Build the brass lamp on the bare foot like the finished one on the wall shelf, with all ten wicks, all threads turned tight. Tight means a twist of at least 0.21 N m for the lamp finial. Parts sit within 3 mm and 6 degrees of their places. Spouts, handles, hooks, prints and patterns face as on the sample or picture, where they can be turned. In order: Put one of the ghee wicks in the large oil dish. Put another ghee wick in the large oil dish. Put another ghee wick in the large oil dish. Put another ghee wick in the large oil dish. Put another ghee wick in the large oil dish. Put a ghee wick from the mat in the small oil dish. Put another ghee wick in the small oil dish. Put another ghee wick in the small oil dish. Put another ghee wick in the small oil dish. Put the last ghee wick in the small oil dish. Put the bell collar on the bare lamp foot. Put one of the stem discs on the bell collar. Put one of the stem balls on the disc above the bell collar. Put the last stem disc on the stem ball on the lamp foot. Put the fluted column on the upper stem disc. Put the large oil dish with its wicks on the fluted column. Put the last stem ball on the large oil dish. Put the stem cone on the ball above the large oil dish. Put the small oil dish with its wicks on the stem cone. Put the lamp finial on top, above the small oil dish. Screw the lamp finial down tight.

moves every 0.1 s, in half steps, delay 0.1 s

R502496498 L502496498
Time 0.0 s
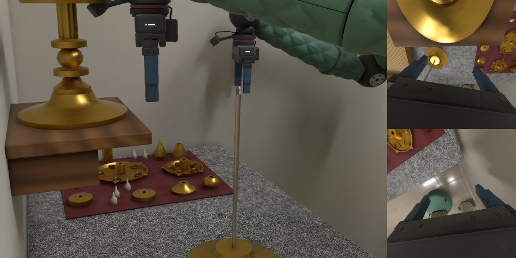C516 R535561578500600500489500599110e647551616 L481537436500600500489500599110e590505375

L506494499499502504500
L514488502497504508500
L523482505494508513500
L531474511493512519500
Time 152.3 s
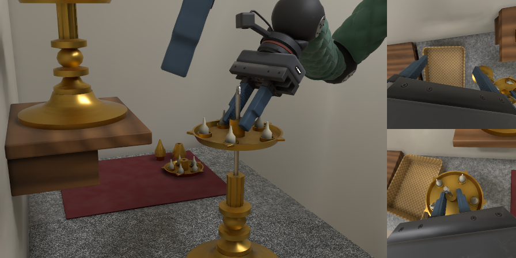C516 R515548418449574455434500575025e597537553 L495514352467593487498513599110e603504280

R504558501
R504538501
R504520501
R504508501
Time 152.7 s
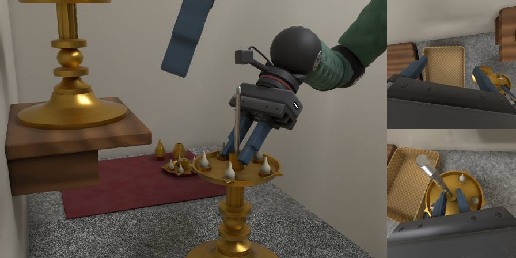C516 R515560418449574455434500575025e603539553 L495514352467593487498513599110e603504280

hold
hold
R502496499500500500510
R502496500500500500508
hold
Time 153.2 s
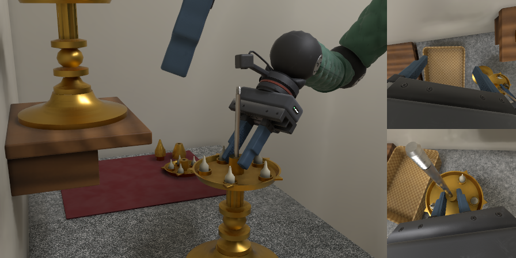C516 R515561418449574455434500575025e603540552 L495514352467593487498513599110e603503280

hold
R504496501
R512482509
R519466523500502500500
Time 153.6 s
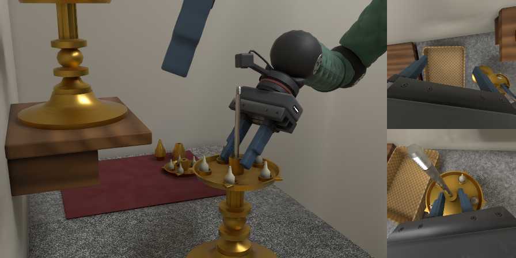C516 R516561418449574455434500575033e603540553 L495514352467593487498513599110e603504280

R512456550500506500500e496472538
R494458573500510500500
R460478585500516500500
R433500584500520500500
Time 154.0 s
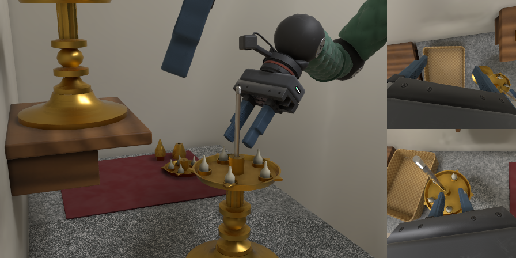C516 R517554428448574457437500578033e604534561 L495514352467593487498513599110e603504280

R417512584500522500500
R418514580500520500500
R417512582502520500500
R422512581502520500500
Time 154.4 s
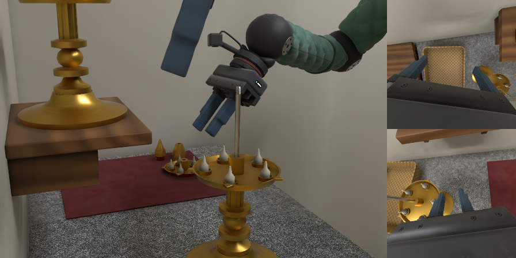C516 R501556445442574465449501586033e605530567 L495514352467593487498513599110e603504280

R422512579500522500500
R420512581500522500500
R420512581502522500500
R422514581502520500500e477492492
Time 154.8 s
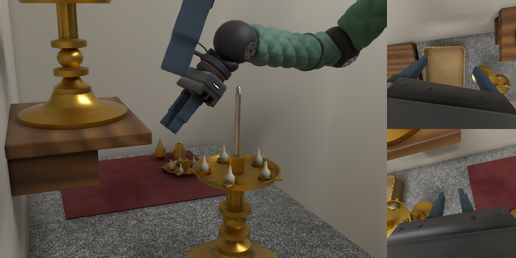C516 R484559462438574474462501593033e604528569 L495514352467593487498513599110e603504280

R422518579500520500500e476496490
R422522581500522500500e475500483
R425528578500522500500e475508475
R425532578501522502500e472508470
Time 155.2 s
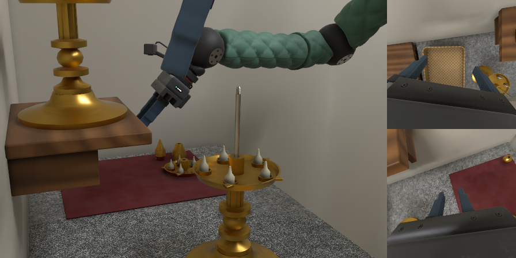C516 R467563479435575484476501597033e601526569 L495515352467593487498513599110e603504280

R427538576501522502500
R427540576502522500500
R428540574500520500500
R428540573500520500500
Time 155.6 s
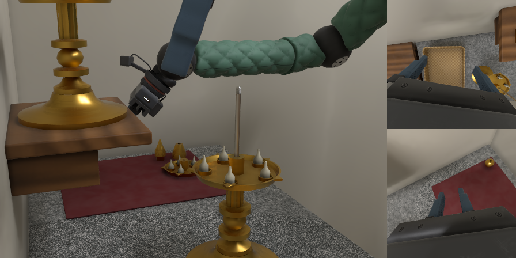C516 R450572496433574494492500600033e596527564 L495514352467593487498513599110e603503280

R427542576502522500500
R430540573502522500500
R430542573502520500500
R427540574502520500500
